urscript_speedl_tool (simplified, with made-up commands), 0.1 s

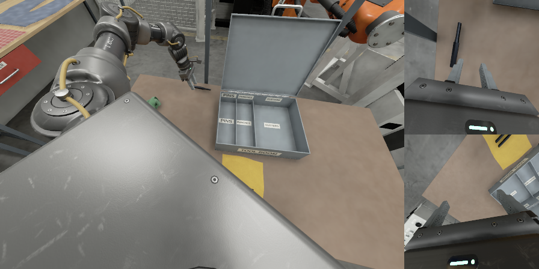R 445 242 16, 0 100 0, -74 0 67, 110. L -50 597 661, 33 94 -9, -26 0 -97, 38. Base. Head 42 62. Camera 1485, 0 88 47, 100 0 0

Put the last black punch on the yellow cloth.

right: speedl(in_tool([0.000, 0.000, 0.000, 0.00, 0.00, 0.00]), a=5)
right: rq_move(0)
left: speedl(in_tool([0.003, -0.102, 0.058, -0.02, 0.01, -0.01]), a=5)
left: rq_move(173)
set_base([0.000, 0.000, 0.00])
set_head([0.00, 0.00])
